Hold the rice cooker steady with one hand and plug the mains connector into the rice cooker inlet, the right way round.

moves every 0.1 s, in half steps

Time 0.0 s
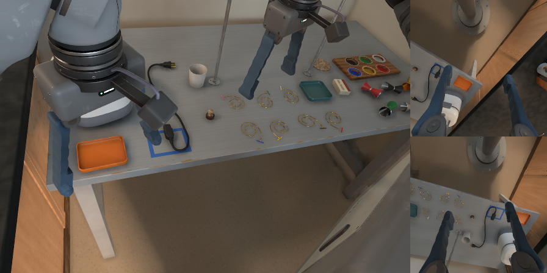C549 R544589370500600500426500433124e615546409 L477585310500600500426500433124e432543244

R500500500500500500460 L500500500500500500460
R494502503500502500460 L501504504500500500460
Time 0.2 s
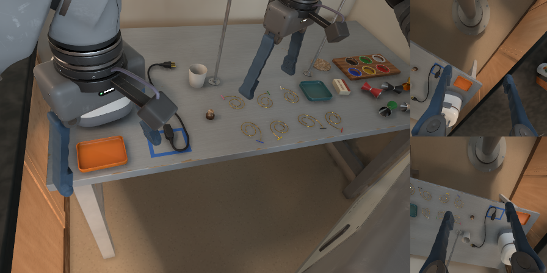C549 R544589370500600500426500433124e615546409 L477585310500600500426500433124e432543244

R486502506499506501460 L502508510501502501460
R470506513496514504460 L505520524503504503500
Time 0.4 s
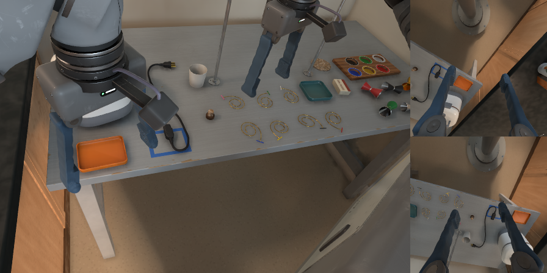C549 R543590371500600499425499434084e614546409 L478586311500600500426500433095e432543244

R452508520493522507460 L506532540506506506460
R431514531492532509460 L511548558507508507460
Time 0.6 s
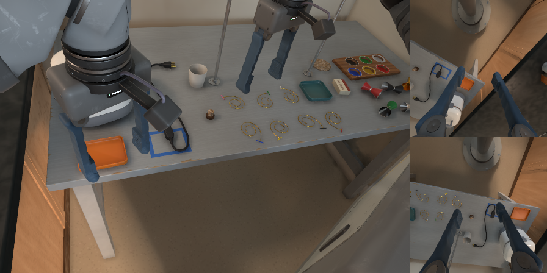C549 R540590372498600498422497438084e613547409 L478588313499600501425500434068e432544246

R410518541489540511460 L511562575511510508472
R396520547487548513460 L514572586511512508500
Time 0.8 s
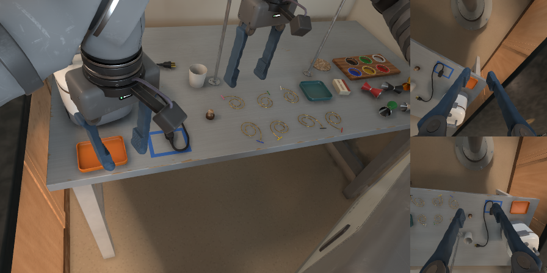C549 R531592376494600494414492450055e610549409 L479594321496600504423500437040e433546251

R385520552487552516469 L515578593513514510500
R380522554488554519500 L517580597514516511500
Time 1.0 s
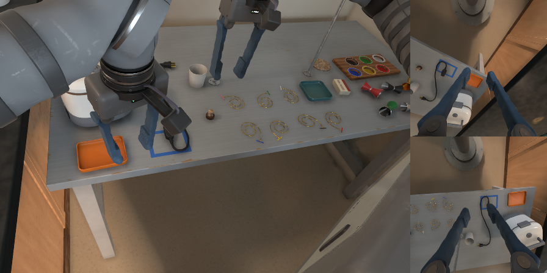C549 R521593380489599492408487464044e605552410 L481601329493599508420499440040e434549258

R379522555489554520500e446552498 L517580597516516510500
R381522557492554523500 L517580597517516508500
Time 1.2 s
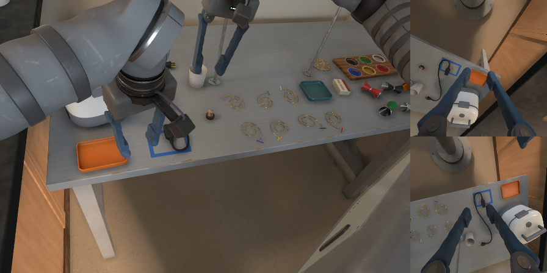C549 R511595385483598490404481480037e601556410 L482608337491599512417499444040e435552264

R379522555493554521500 L517580597517514508500e519556563
R379520555495554523500 L517580597517514508500e522558563
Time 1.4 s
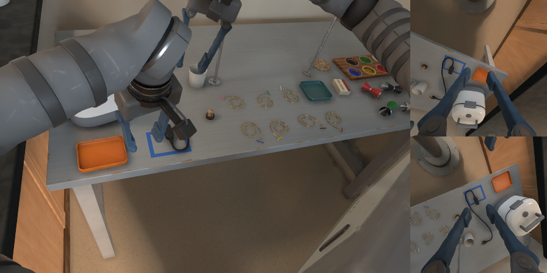C549 R501597390476597491403475496037e596560409 L483615345489598517415499447040e436556270

R379520555496554524500 L517580597516514510500e525558560
R381520557499554524500 L517578597519514510500
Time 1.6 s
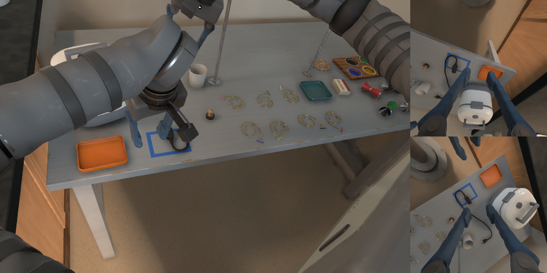C549 R493599393471595493405471507037e590564408 L485620352488597520413499450040e439561275

R379520558500556525500 L517580597519516510500
R379520558502556524500 L517580597517516508500
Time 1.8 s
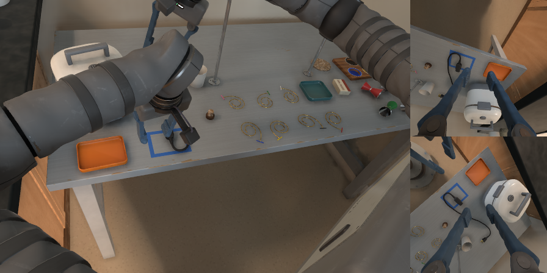C549 R480601399462593500411464526037e585567406 L486628362486595526411499455040e441566280

R379520558503556523500e427538471 L515580599517516508500e532540551
R381520560506554523500 L517580600518514507500e536538549
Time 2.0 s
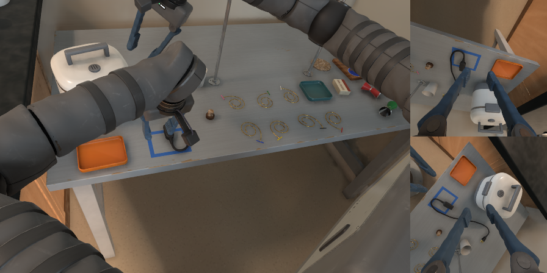C549 R470603404458590506418459540037e579569404 L488635371485594531409499459040e444570285

R379522558507554524500e422520463 L517580597518514507500e536530549
R382520558510554524500e425496463 L518578596518514507500e539534546
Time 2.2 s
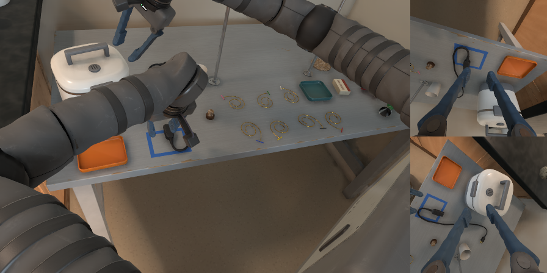C549 R460605409454588515428454552037e572572401 L489642379484592536407499462040e447572289

R386518557512554522500e423474461 L517576595518514507500e540536545
R396514552512548520500e424464457 L515570587517514505500e539528541
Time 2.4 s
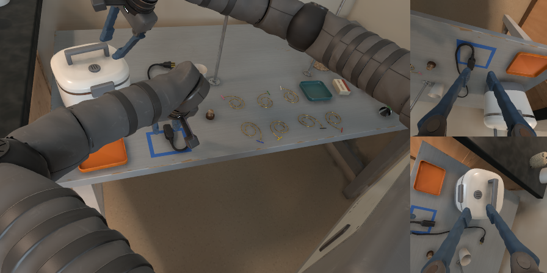C549 R450607414452584524440448561037e565570397 L491649387484590541406499466040e451575294

R410510546510542518500e429468456 L511560575516512504500e534526534
R433508535509532514500e443478461 L509544556511510503500e527524524
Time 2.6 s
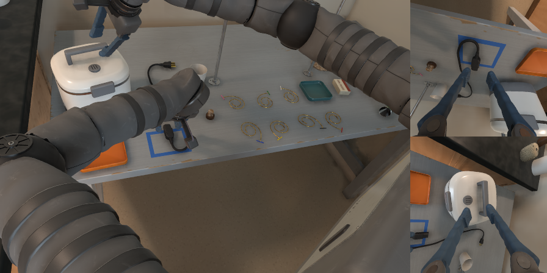C549 R443608418452582532450444566037e558567393 L492654393484588545405499469040e454577297

R454504525506522511500e460486469 L508530538509506503500
R473500513504512507500 L503516523
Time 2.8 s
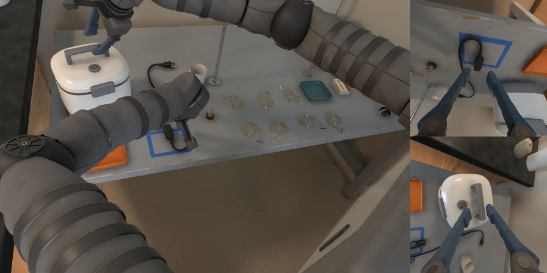C549 R439608420452580536455442568037e554565390 L493656396485587547404499471040e456579299

R487498507 L500508511
hold
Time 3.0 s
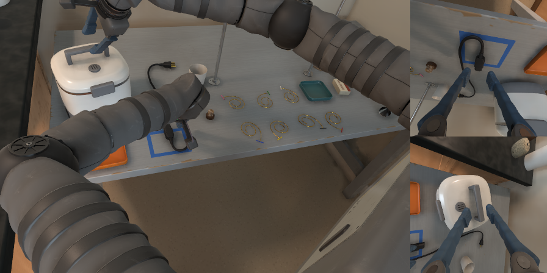C549 R438608420452579537456442569037e553565389 L493657397484587547404499471040e457580299

hold
hold
R499502501
